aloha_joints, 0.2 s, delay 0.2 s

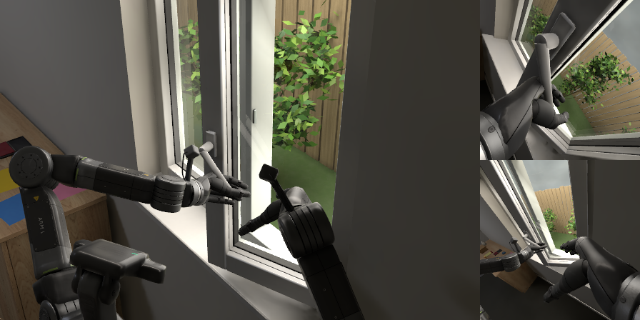R joints 121 35 -44 91 -72 89 -99, 320 -57 1516, -16 75 -64, 97 24 4, 96, tips 15 -12 123, 21 106 124, 4 106 125, -13 107 122, -28 104 102. L joints -13 132 39 124 69 -58 172, 496 232 1325, 79 -49 -36, -43 -87 24, 20, tips 15 -28 125, 21 -64 126, 4 -63 125, -12 -65 122, -28 -67 109. Torso joints 339. Camera -322 -817 2286, 51 66 -55, 79 -61 -1
[-0.232, 2.302, 0.674, 2.159, 1.201, -1.012, 3.003, 0.21, 0.015, -0.028, 0.125, 0.021, -0.064, 0.126, 0.004, -0.063, 0.125, -0.012, -0.065, 0.122, -0.028, -0.067, 0.109, 2.114, 0.615, -0.770, 1.587, -1.260, 1.555, -1.736, 1.00, 0.015, -0.012, 0.123, 0.021, 0.106, 0.124, 0.004, 0.106, 0.125, -0.013, 0.107, 0.122, -0.028, 0.104, 0.102, 0.339]

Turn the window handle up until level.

[-0.417, 2.296, 0.920, 2.127, 1.180, -1.146, 3.017, 0.00, 0.017, -0.050, 0.119, 0.021, -0.051, 0.123, 0.004, -0.055, 0.123, -0.012, -0.055, 0.122, -0.028, -0.057, 0.109, 2.109, 0.624, -0.766, 1.590, -1.257, 1.555, -1.740, 1.00, 0.015, -0.012, 0.123, 0.021, 0.106, 0.124, 0.004, 0.106, 0.125, -0.013, 0.107, 0.122, -0.028, 0.104, 0.102, 0.339]
